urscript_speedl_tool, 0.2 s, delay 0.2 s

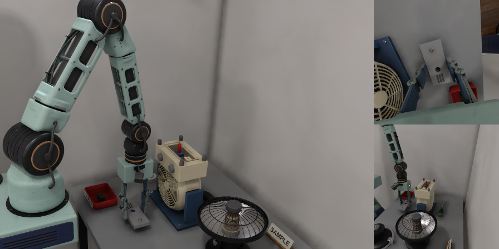R -113 793 1116, 0 100 1, -87 0 -49, 51. Base. Camera 841, 3 40 92, 100 -7 0

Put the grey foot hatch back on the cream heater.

speedl(in_tool([0.000, 0.000, 0.000, 0.00, 0.00, 0.00]), a=5)
rq_move(178)
set_base([0.000, 0.000, 0.00])
